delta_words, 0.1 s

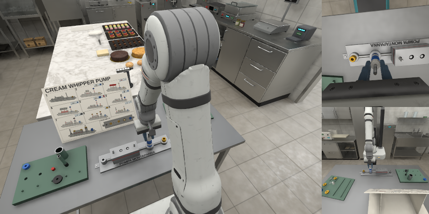R -58 618 446, 0 100 0, -93 0 -37, 24. Base. Camera 715, 0 68 73, 100 0 0

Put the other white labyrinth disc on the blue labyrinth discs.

R down 6 close 10
